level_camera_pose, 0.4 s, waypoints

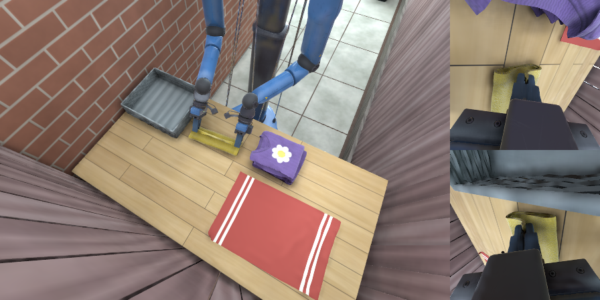R -180 937 548, -25 79 -56, 32 61 72, 6. L 35 936 456, -25 79 -56, -32 -61 -72, 4. Base. Camera 977, -3 91 41, 100 3 0
R455734387475579444532561572006 L509734364475579444468439428004 B500500500

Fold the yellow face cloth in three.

R455735388474577441531564570007 L509735365475577441469436430001
